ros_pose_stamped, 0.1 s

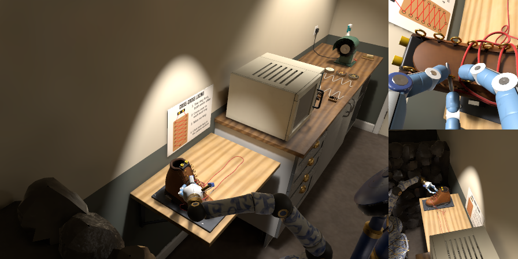R 663 74 977, 54 -79 -28, -18 21 -96, 25, tips 0 -15 147, 14 8 147, -26 15 147. Base. Camera 121 1125 2038, 38 -75 -54, -87 -48 5
pose: {position: {x: 0.6628, y: 0.0744, z: 0.9769}, orientation: {x: -0.247, y: 0.760, z: -0.576, w: 0.170}}
gripper: {position: 0.0250}
thumb: {thumb_x: 0.0000, thumb_y: -0.0152, thumb_z: 0.1467}
index: {index_x: 0.0138, index_y: 0.0079, index_z: 0.1472}
middle: {middle_x: -0.0264, middle_y: 0.0149, middle_z: 0.1465}
base: {forward: 0.0000, left: 0.0000, turn_left: 0.000}

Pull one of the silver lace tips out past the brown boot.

pose: {position: {x: 0.6631, y: 0.0716, z: 0.9779}, orientation: {x: -0.277, y: 0.774, z: -0.532, w: 0.203}}
gripper: {position: 0.0248}
thumb: {thumb_x: 0.0000, thumb_y: -0.0151, thumb_z: 0.1467}
index: {index_x: 0.0133, index_y: 0.0078, index_z: 0.1468}
middle: {middle_x: -0.0258, middle_y: 0.0154, middle_z: 0.1472}
